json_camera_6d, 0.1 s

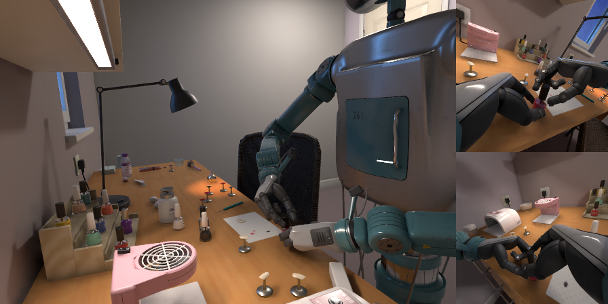R 145 165 663, 50 69 -52, -80 13 -59, 14, tips 15 27 124, 15 68 126, 7 43 70. L 151 204 660, -21 33 92, 96 -9 25, 9, tips 21 -29 124, 15 -62 125, 7 -45 63. Camera 339, -5 -98 -17
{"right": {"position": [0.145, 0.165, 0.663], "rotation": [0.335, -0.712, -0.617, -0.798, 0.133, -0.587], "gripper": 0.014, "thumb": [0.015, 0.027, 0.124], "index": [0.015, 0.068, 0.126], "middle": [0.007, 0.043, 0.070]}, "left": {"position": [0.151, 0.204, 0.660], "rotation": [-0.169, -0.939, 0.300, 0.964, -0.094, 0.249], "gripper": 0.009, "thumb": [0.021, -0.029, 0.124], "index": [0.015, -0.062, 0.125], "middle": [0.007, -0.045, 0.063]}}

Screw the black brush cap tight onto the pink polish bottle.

{"right": {"position": [0.143, 0.165, 0.663], "rotation": [0.399, -0.725, -0.562, -0.704, 0.151, -0.694], "gripper": 0.013, "thumb": [0.015, 0.027, 0.124], "index": [0.015, 0.067, 0.126], "middle": [0.006, 0.044, 0.074]}, "left": {"position": [0.151, 0.204, 0.660], "rotation": [-0.169, -0.939, 0.300, 0.964, -0.094, 0.248], "gripper": 0.000, "thumb": [0.020, -0.064, 0.109], "index": [0.022, -0.028, 0.107], "middle": [0.007, -0.045, 0.063]}}
